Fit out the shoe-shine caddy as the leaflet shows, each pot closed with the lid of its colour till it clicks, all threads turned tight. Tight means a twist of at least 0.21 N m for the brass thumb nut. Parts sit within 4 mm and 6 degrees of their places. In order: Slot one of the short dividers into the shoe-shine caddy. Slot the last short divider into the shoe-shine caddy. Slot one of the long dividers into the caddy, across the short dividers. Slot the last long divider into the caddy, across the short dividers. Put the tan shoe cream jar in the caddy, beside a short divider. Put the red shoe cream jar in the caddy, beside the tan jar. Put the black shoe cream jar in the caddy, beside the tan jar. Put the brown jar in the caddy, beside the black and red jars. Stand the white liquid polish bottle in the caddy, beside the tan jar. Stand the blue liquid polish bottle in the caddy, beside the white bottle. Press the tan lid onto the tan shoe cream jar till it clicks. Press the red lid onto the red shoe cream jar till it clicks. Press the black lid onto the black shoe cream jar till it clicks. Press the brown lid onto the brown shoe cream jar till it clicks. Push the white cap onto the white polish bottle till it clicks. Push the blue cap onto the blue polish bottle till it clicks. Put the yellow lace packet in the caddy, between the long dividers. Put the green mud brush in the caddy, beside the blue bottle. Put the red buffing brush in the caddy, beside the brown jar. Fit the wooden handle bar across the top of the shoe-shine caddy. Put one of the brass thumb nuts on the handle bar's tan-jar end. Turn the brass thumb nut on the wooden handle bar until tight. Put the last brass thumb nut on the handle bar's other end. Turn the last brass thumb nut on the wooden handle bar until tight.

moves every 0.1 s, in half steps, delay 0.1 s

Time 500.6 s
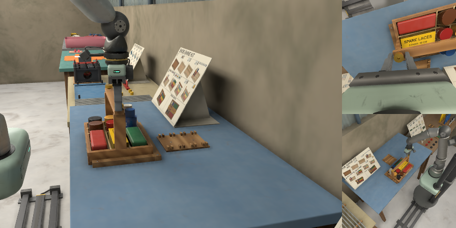C516 R462568499500600500487500599034e400455463

hold
hold
hold
R502502499500506500500
R502502499500528500500
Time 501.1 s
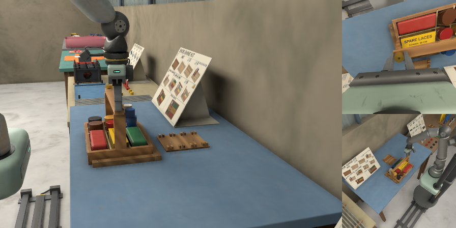C516 R462568498500600500488500599026e400455463

R502502499500554500500
R502502499500580500500
R502502499500600500500
R502502499500606500500
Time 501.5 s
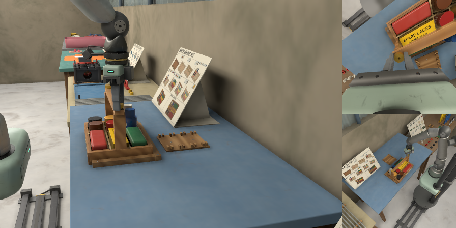C516 R462568499500600500524500597026e399455464

R502502499500608500500
R502502499500608500500
R502502499500608500500
R500502497500608500500
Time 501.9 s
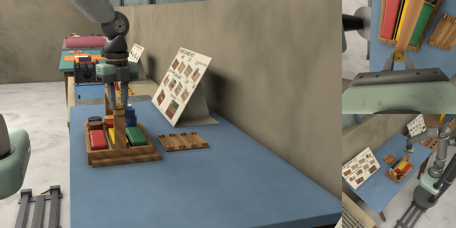C516 R462568499500600500586500550026e399455465

R500502497500606500500
R499502498500606500500
R499502498500608500500
R499502498500608500500
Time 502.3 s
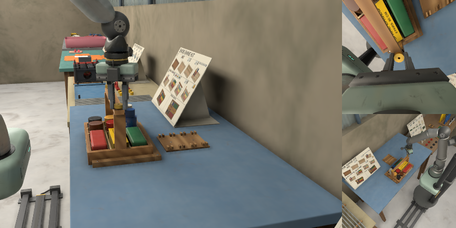C516 R462568499500600500596500473026e398455466

R499502498500606500500
R499502498500606500500
R499502498500608500500
R499502498500608500500
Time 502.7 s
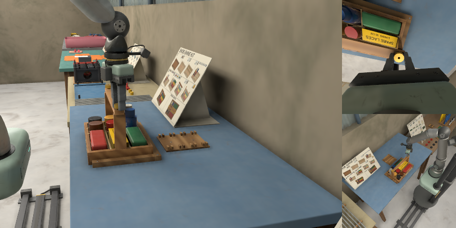C516 R462568499500600500548500412026e398455467

R497502500500606500500
R497502500500606500500
R497504500500608500500
R497504500500608500500
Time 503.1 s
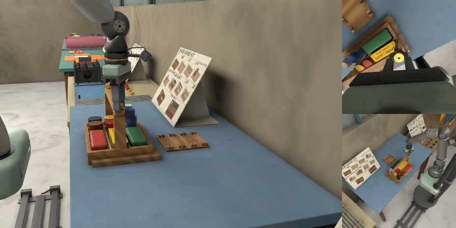C516 R462568498500600500470500405026e398455468

R498504501500606500500
R500504500500608500500
R500504500500610500500
R500504500500610500500
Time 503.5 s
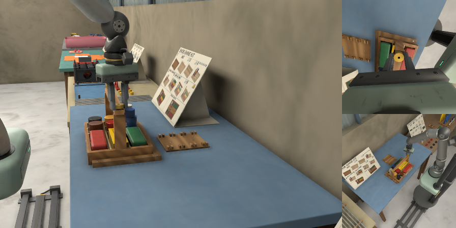C516 R462569499500600500411500455027e397454468

R500504500500608500500
R500504500500608500500
R500504500500606500500
R500504500500590500500
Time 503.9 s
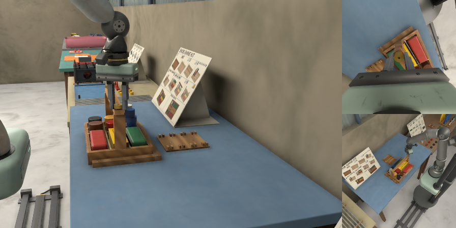C516 R462569498500600500406500533028e397454469

R500504500500570500500
R500504500500542500500
hold
hold
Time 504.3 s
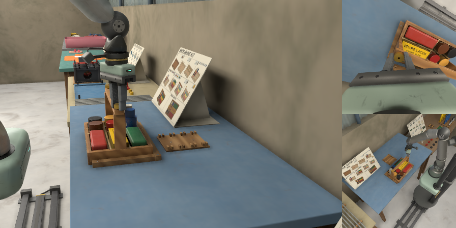C516 R462569498500600500433500575027e397454470

R500504500500502500510
R500504500500502500508
hold
hold
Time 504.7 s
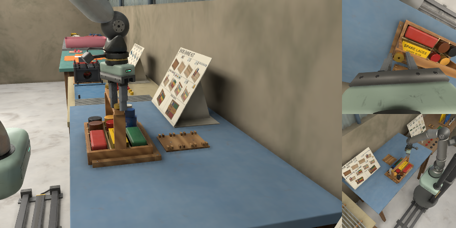C516 R462569498500600500434500576035e397454470

R500500500
R500482500
R500456500500500500540
R500430500500500500540
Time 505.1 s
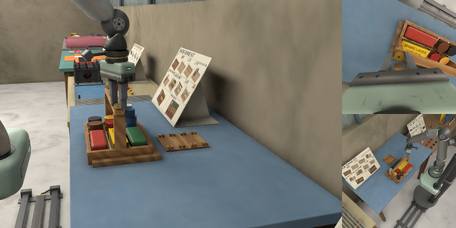C516 R462566498500600500435500576035e396454469

R501416502500500500533
R500418500
R500430500
R500450500
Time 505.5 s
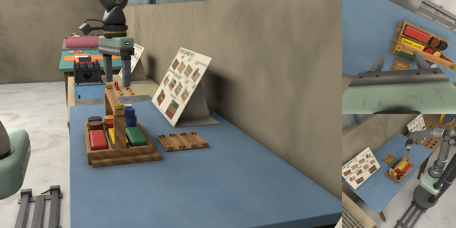C516 R462548498500600500435500576079e387453466

R500468500
R500482500
R503492500
R500498500
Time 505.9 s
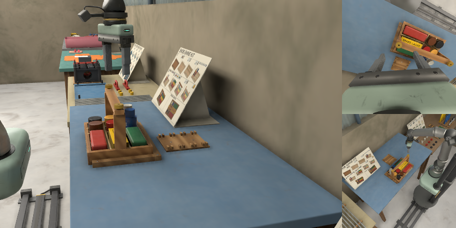C516 R462542498500600500435500576079e384452465

R500500500
hold
hold
R500500500
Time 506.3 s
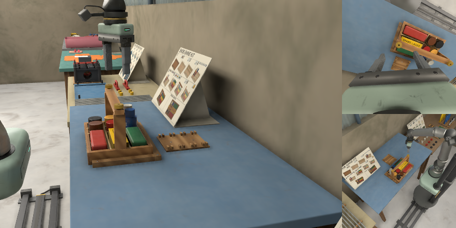C516 R462542498500600500435500576079e384452465

hold
hold
hold
hold
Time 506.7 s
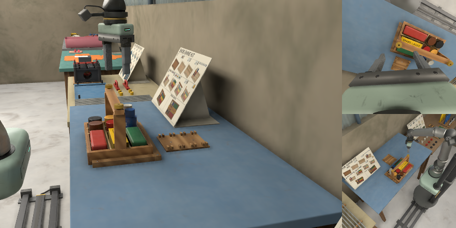C516 R462541498500600500435500576079e384452465

done
